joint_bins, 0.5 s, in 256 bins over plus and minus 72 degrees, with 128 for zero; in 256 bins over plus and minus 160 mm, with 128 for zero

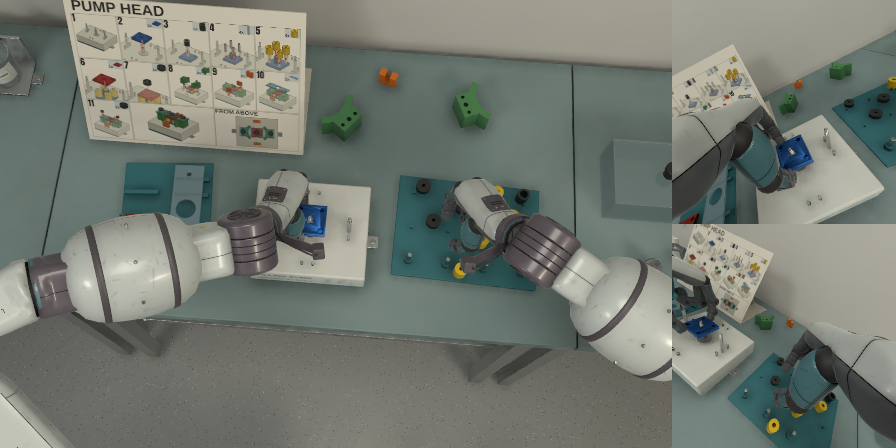R joints 130 61 -79 122 79 -67 54, 688 -153 154, -5 22 -97, 97 25 1, 19, tips 22 31 153, 23 85 155, 9 54 93. L joints -21 131 61 124 70 -58 85, 698 110 115, 0 -16 -99, -100 1 -1, 31, tips 21 -23 153, 22 -92 154, 8 -55 79. Torso joints 292. Base. Camera 250 21 1437, 32 2 -95, 8 -100 1

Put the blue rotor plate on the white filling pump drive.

129 128 126 128 128 129 128 40 128 128 128 128 128 128 128 128 128 124 128 128 129 123 128 130 32 128 128 128 128 128 128 128 128 128 130 128 128 128
